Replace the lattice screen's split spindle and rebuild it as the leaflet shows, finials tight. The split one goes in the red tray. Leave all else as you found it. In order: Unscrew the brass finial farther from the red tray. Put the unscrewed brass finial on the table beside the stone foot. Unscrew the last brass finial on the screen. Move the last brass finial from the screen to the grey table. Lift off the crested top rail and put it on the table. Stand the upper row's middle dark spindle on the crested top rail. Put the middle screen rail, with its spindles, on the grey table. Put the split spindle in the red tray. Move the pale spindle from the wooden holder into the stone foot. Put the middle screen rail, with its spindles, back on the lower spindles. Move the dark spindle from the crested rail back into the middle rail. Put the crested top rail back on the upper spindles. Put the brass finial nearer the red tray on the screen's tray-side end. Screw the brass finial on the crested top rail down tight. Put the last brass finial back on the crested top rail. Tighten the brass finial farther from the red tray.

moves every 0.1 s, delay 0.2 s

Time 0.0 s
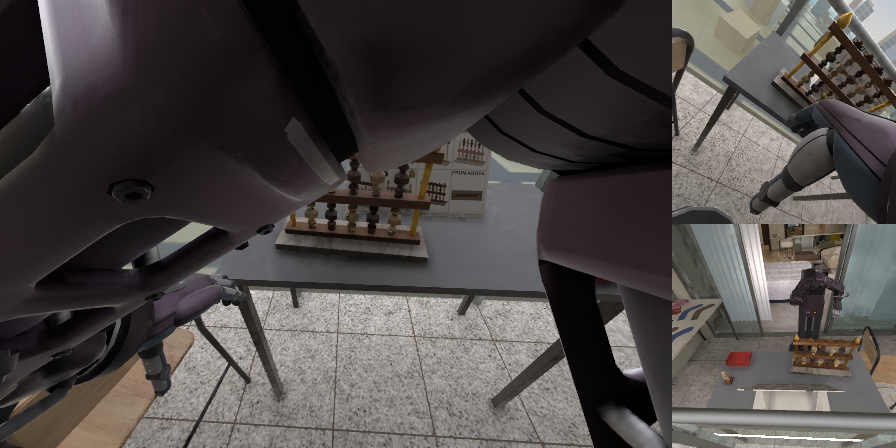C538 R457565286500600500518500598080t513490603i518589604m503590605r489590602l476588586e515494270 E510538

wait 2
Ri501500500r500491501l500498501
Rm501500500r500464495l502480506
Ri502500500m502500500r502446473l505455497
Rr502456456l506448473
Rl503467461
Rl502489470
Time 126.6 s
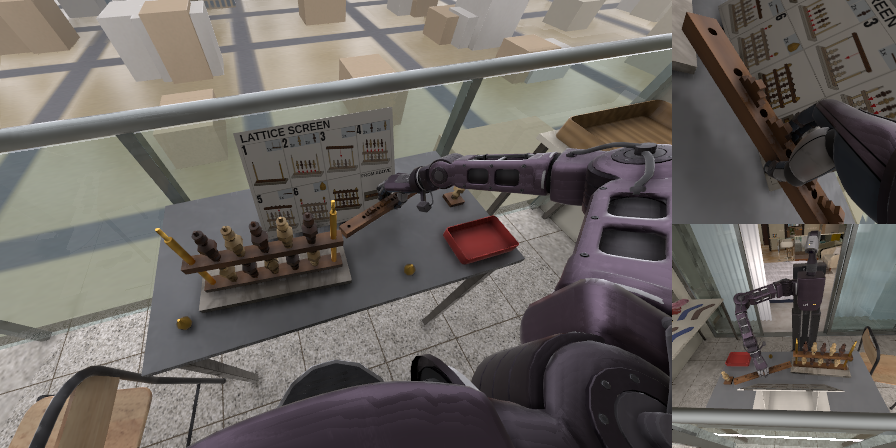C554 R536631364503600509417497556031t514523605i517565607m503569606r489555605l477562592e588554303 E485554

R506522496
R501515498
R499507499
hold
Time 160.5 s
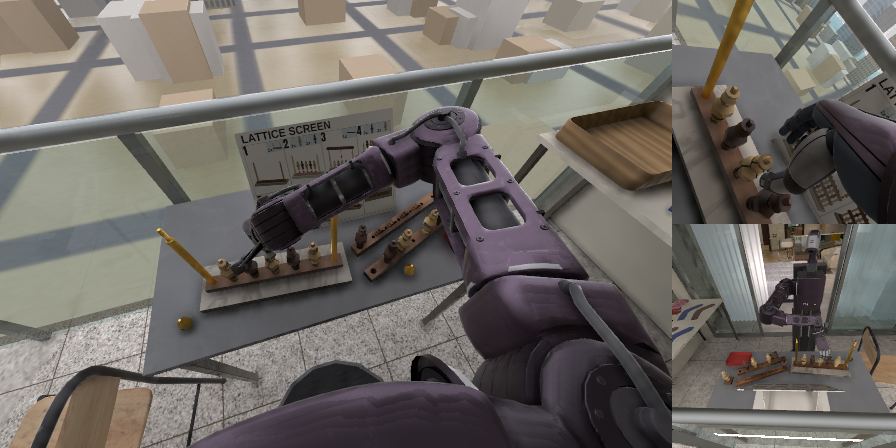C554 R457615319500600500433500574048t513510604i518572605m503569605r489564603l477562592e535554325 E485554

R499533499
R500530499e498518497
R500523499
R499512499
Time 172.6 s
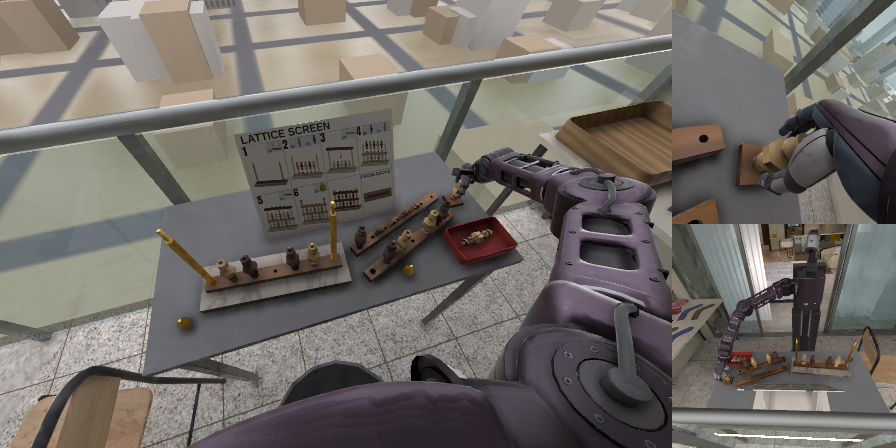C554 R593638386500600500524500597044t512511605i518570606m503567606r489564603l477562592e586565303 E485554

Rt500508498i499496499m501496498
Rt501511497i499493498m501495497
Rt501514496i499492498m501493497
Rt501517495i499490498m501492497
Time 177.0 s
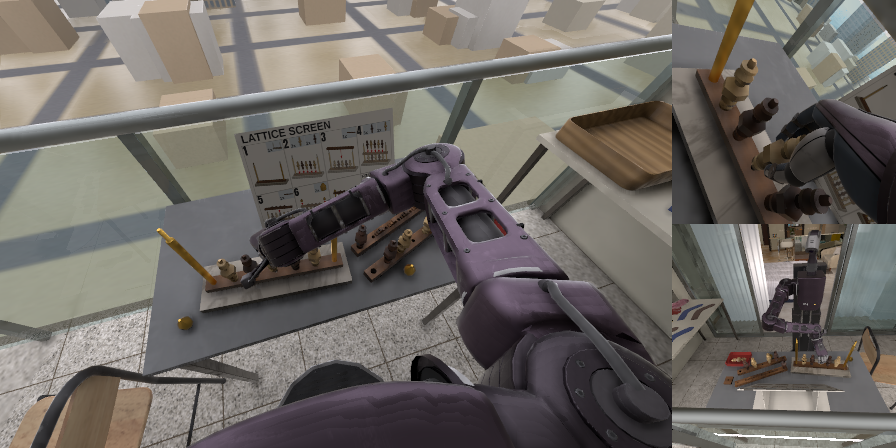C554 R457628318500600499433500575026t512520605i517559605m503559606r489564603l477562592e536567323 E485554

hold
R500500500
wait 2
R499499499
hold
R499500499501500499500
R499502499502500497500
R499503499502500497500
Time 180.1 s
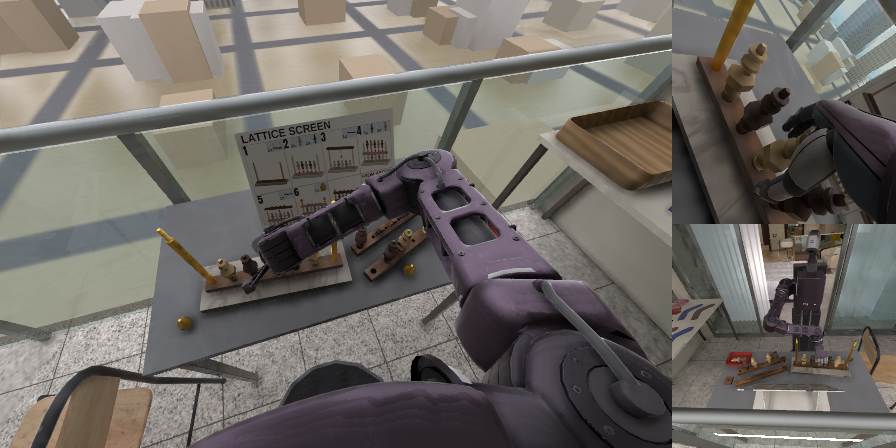C554 R457632319503600501434501575063t514502604i517580605m503575605r489564603l477562592e534570323 E485554

Ri500498500
hold
hold
hold
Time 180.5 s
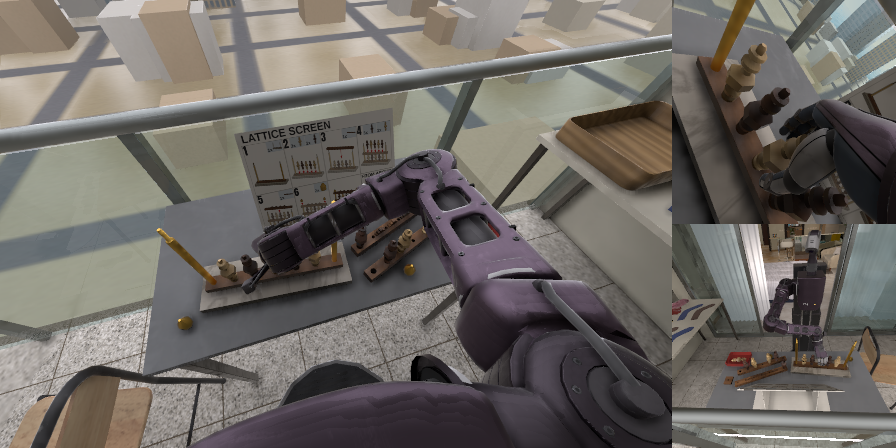C554 R457632319503600501434501575049t513509605i518573606m503569605r489564603l477562592e534570323 E485554

R499486499
R500472500e498473506
R503459504e502457508
R507454510500499500500e511455506
R517457524500497500500
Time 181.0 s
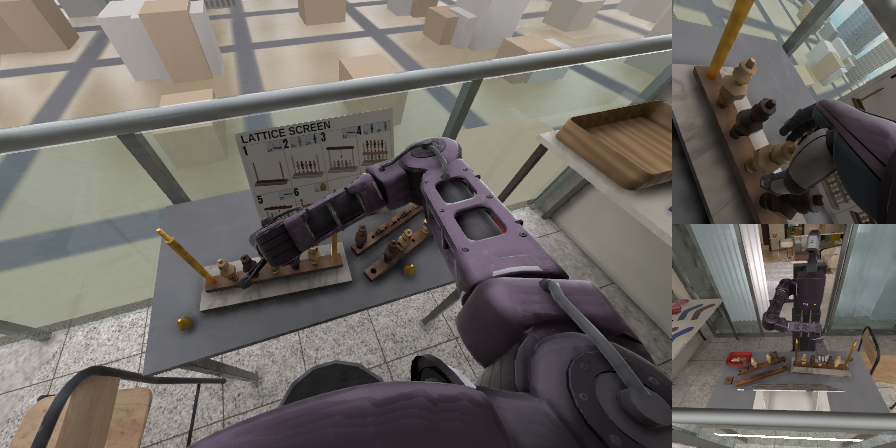C554 R457627319503600501434501575048t512510604i518572605m503569605r489564603l477562592e534565324 E485554

R528464538499496500500
R538470544499496501500
R545476541500495501500
R552486531500494501500
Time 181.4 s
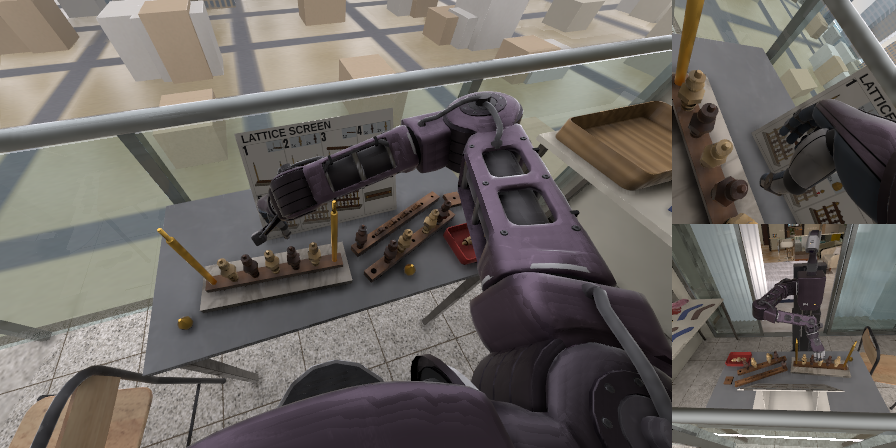C554 R467608331503600501431501572048t512510604i518572605m503569605r489564603l477562592e545549325 E485554

R558497522500494501500
R563506512499494500500
R564512505499494500500
R564515501500495500500
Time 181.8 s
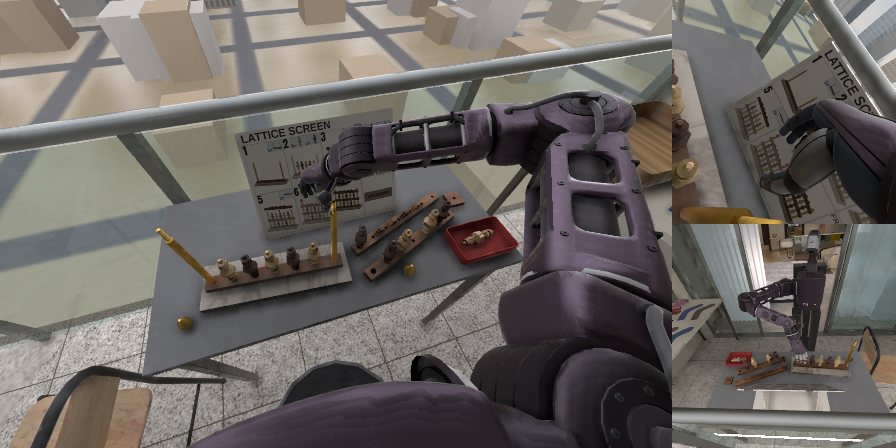C554 R489604344501600501425500566048t512510604i518572605m503569605r489564603l477562592e568545317 E485554

R564516499500496500500
R564516497
R563516495500498500500
R562515494
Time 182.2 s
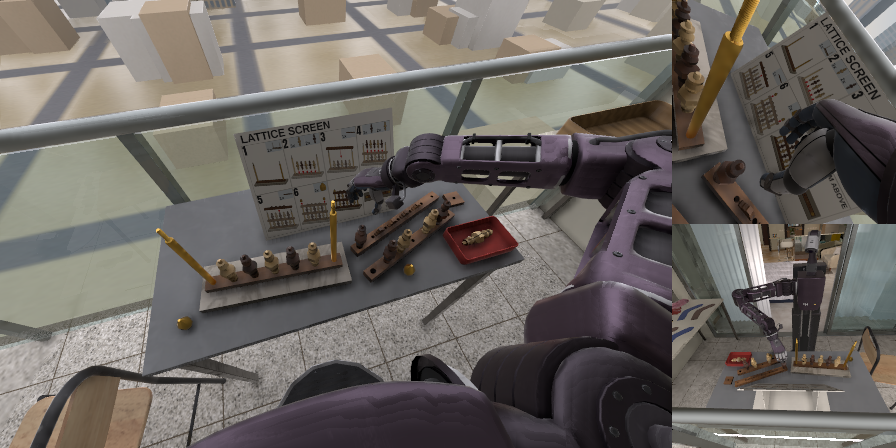C554 R517610344500600500421500561048t512510604i518572605m503569605r489564603l477562592e590548302 E485554

R560515494
R549512495
R536509496
R518505498
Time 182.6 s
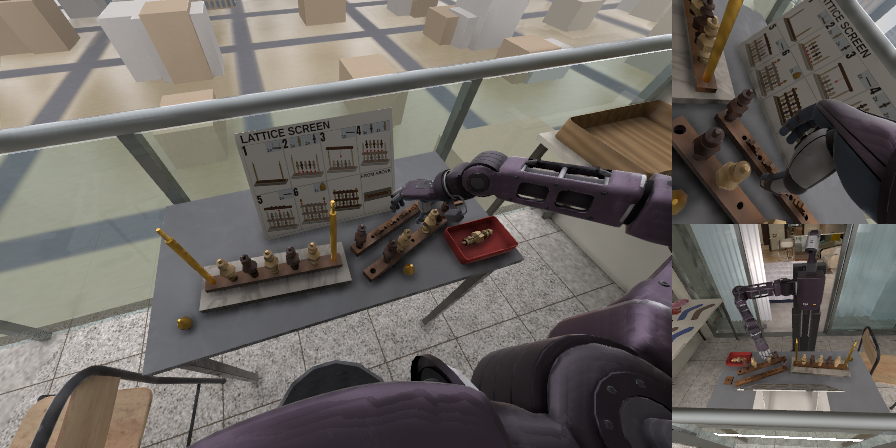C554 R542617342499600500420499560048t512510604i518572605m503569605r489564603l477562592e602551284 E485554

hold
R499500500
hold
R499502500
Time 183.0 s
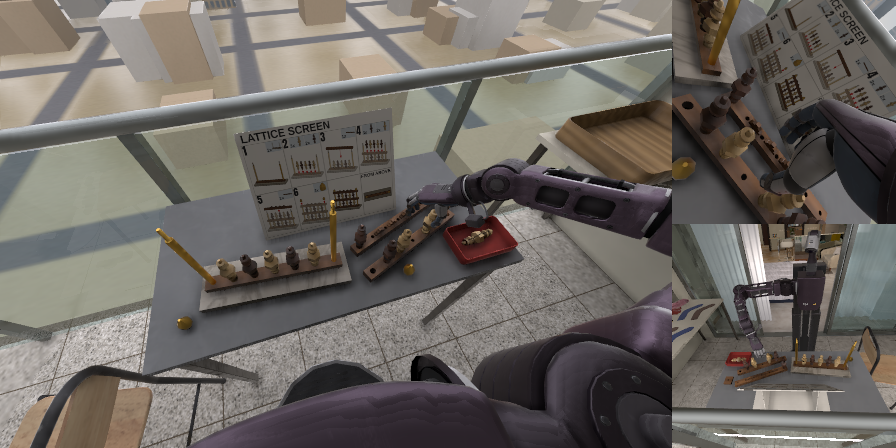C554 R550618342500600500420500560048t512510604i518572605m503569605r489564603l477562592e605552279 E485554

R499513500
R499526500499499500500
R499538500e493504516
R499544501e489505521
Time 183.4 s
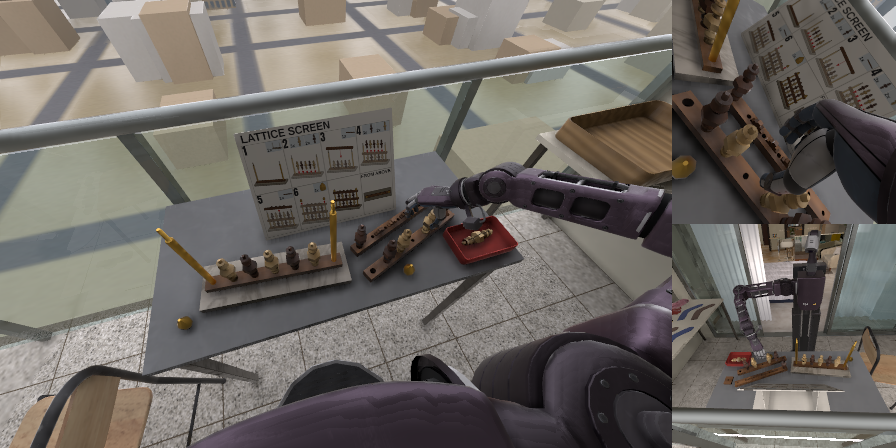C554 R550621342500600500420500560048t512510604i518572605m503569605r489564603l477562592e605552280 E485554

R499546500e488510520
R499544499
R499536499
R499527499
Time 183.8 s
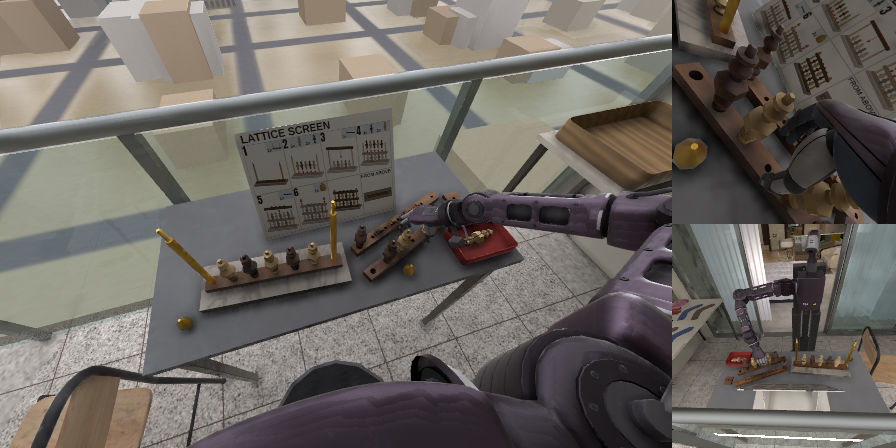C554 R550641342500600499419500559048t512510604i518572605m503569605r489564603l477562592e601555287 E485554

R499515499
hold
hold
hold
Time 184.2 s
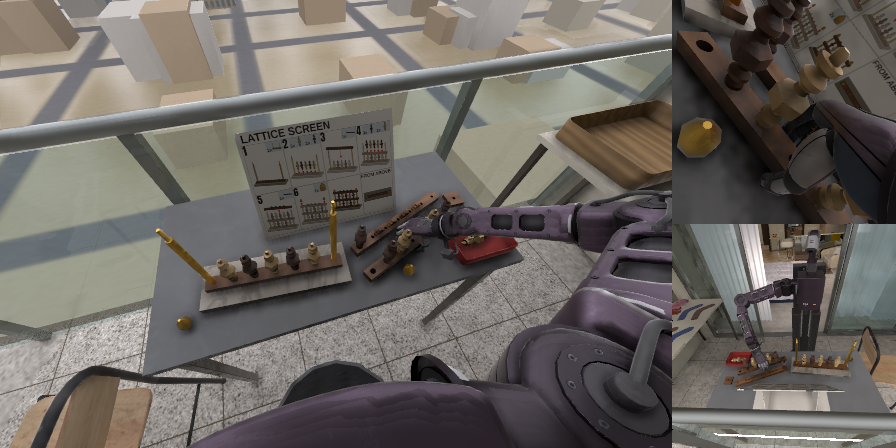C554 R550651342500600499419500559048t512510604i518572605m503569605r489564603l477562592e597561291 E485554

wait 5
Rt500513500i500488500r500488500
Rt500515500i500486500r500486500
hold
R498499499t500508500i500491499r500491499
Rt501514498i500488498r501488496
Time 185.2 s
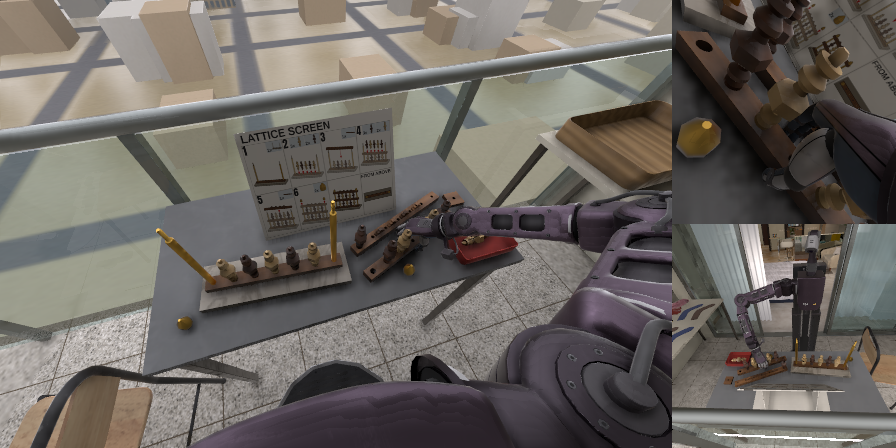C554 R550651342500600499419500559035t512518605i518564606m503569605r489555603l477562592e597561291 E485554

R499499499t501521496i500488498
Rt502528493
Rt502534489
Rt502537486
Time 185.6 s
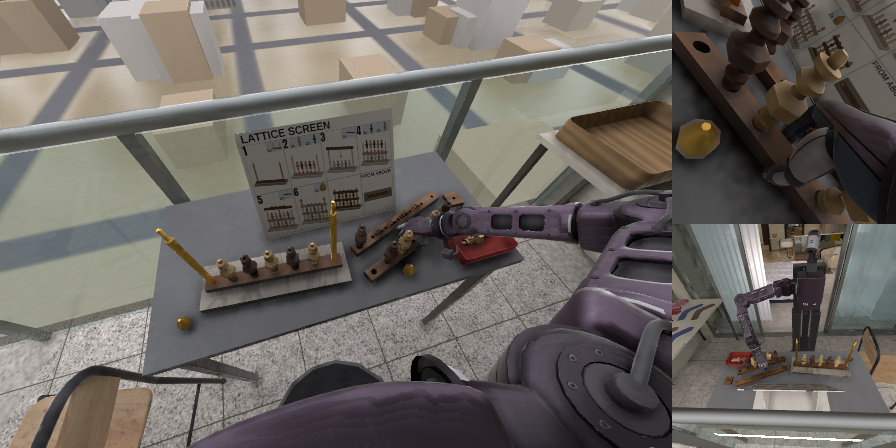C554 R550651342500600499419500559034t513517606i518560606m503569605r489551603l477562592e597560291 E485554

Rt501537485
hold
hold
R498489499
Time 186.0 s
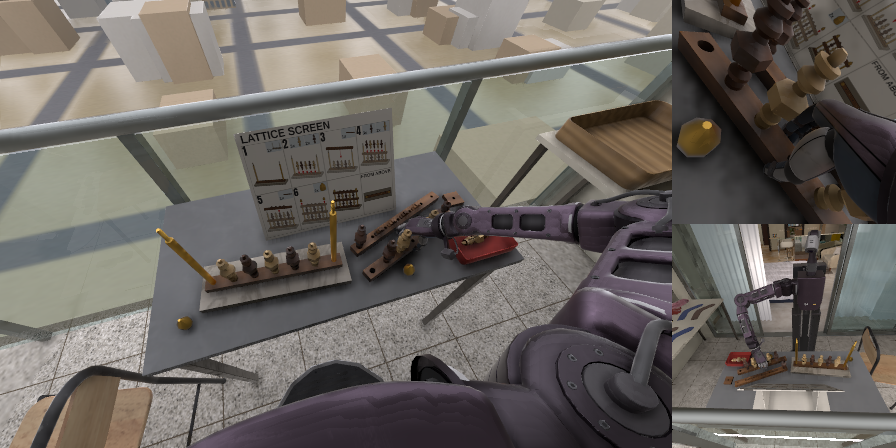C554 R550651342500600499419500559032t514522606i518564606m503569605r488554604l477562592e597560291 E485554

R497478499
R495465498
R494456497
R493450497
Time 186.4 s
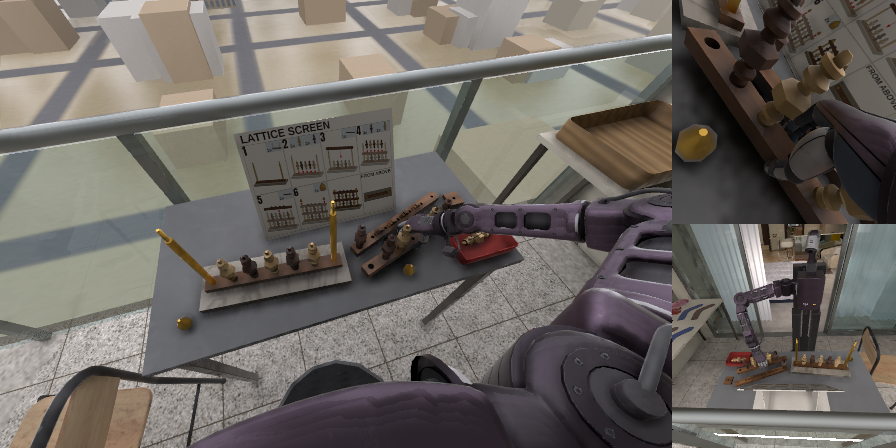C554 R549648342500600499419500559031t514523605i517565607m503569605r488555604l477562592e598558290 E485554

R492449497
R492448497
R492449497
R492449497500501500500
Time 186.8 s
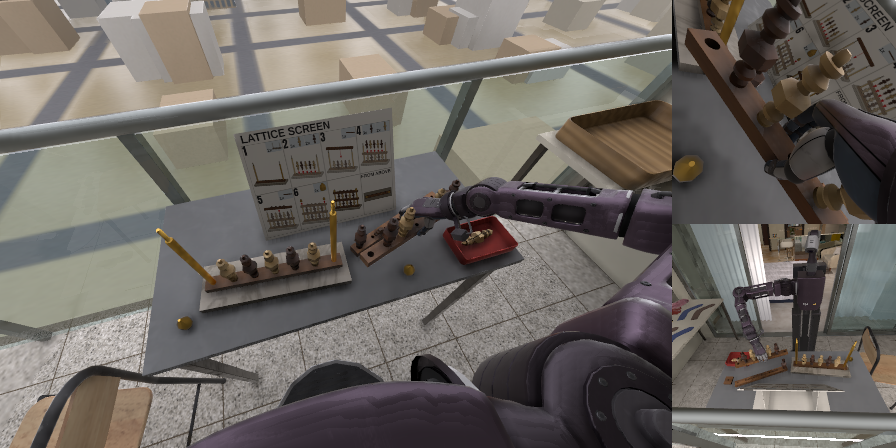C554 R547627341500600500419500559031t514524605i517566607m503569605r488556604l477562592e603552283 E485554

R492450496
R489451496
R485451495500501500500
R480454494500502500500
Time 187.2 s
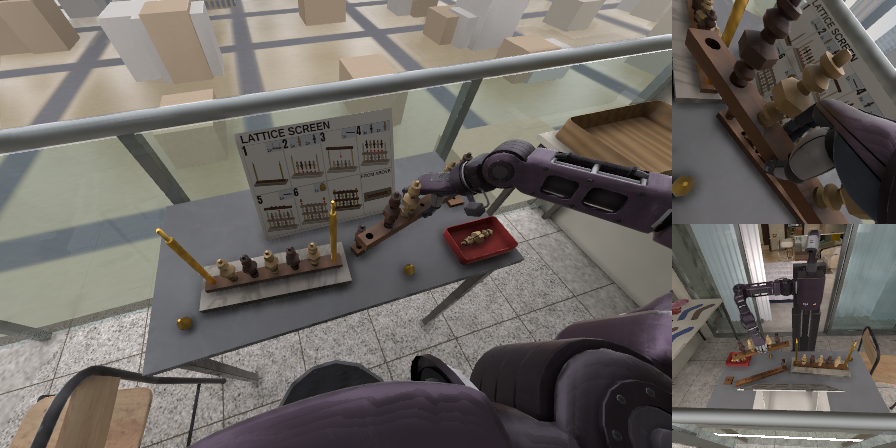C554 R544606340500600500420500560031t514524605i517566607m503569605r488556604l477562592e606550277 E485554

R474457493500503499500
R467463491500504499500
R462469489500504500500
R457476488500505500500e484483526
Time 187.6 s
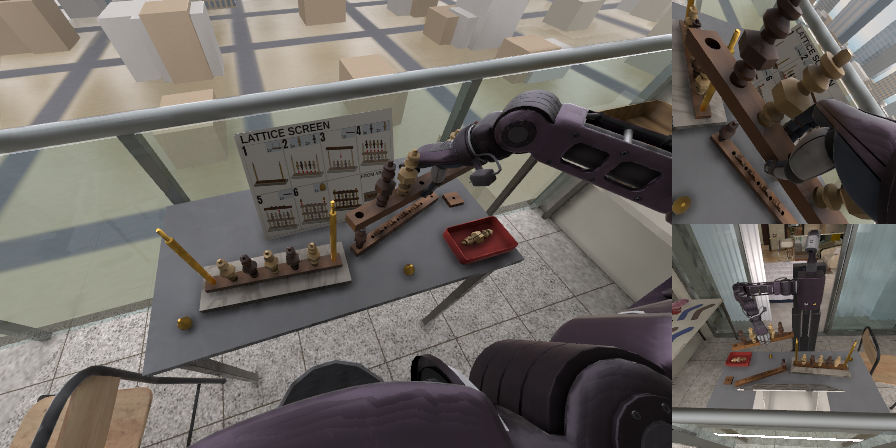C554 R536587338501600500422500562031t514524605i517566607m503569605r488556604l477562592e604547280 E485554

R454483487500506500500e478479530
R451488487500507500500
R450493486500507500500
R450496486500507500500e463476534
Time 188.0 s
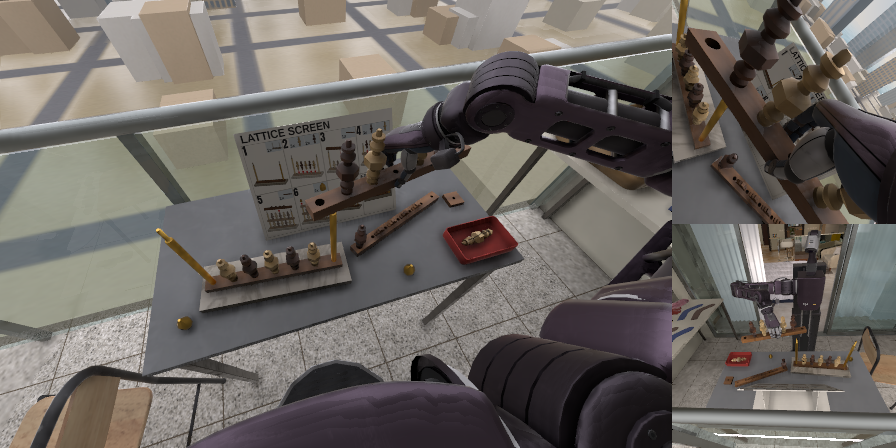C554 R520576333501600500427501568031t514524605i517566607m503569605r488556604l477562592e598540291 E485554

R451497486500507500500e458475532
R451496486500507500500e452476530
R451496486500507500500e448476526
R451497486500507500500e444468518
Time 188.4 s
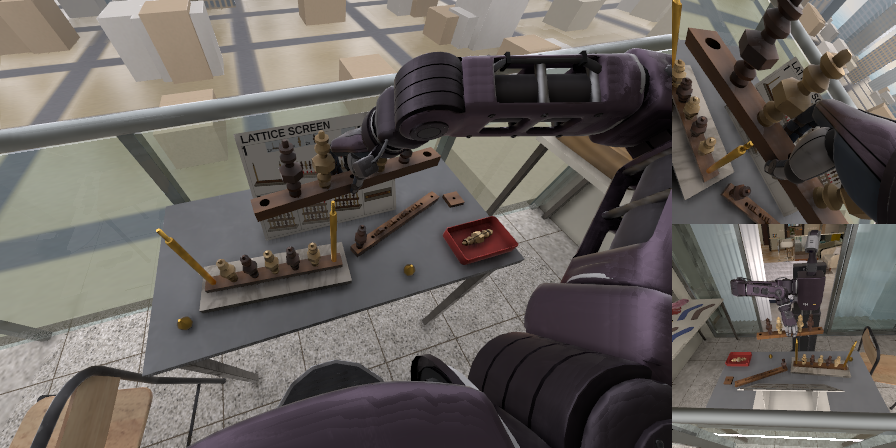C554 R499575327502600500434501575031t514524605i517566607m503569605r488556604l477562592e582530306 E485554

R450497486500507500500e440463511
R451498487501507500500e439468505
R451499487501506500500e439473500
R453503490500505500500e441480496
